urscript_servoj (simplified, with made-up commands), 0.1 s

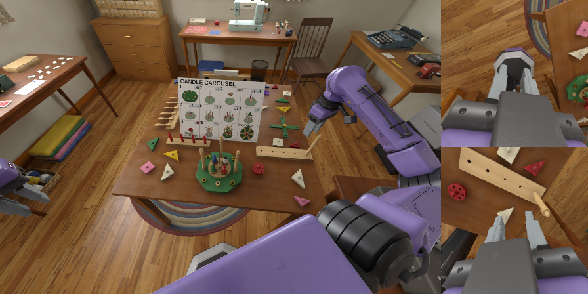R joints 147 104 48 105 -46 -136 49, 384 -532 966, 1 1 -100, 12 -99 -1, 38. L joints 131 78 69 120 61 128 -154, 402 329 1050, 0 0 -100, 50 -87 0, 27. Torso joints 716. Base. Camera 119 -29 1424, 56 -24 -79, -39 -92 0
right: servoj([2.5707, 1.8141, 0.8446, 1.8368, -0.8021, -2.3737, 0.8603])
right: rq_move(152)
left: servoj([2.2844, 1.3680, 1.1976, 2.0911, 1.0566, 2.2411, -2.6936])
left: rq_move(182)
set_torso([0.716])
set_base([0.000, 0.000, 0.0000])

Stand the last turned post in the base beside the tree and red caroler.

right: servoj([2.5931, 1.8503, 0.8360, 1.6967, -0.8939, -2.3660, 0.6826])
left: servoj([2.2842, 1.3681, 1.1971, 2.0910, 1.0556, 2.2415, -2.6943])
set_base([0.000, 0.000, 0.0003])
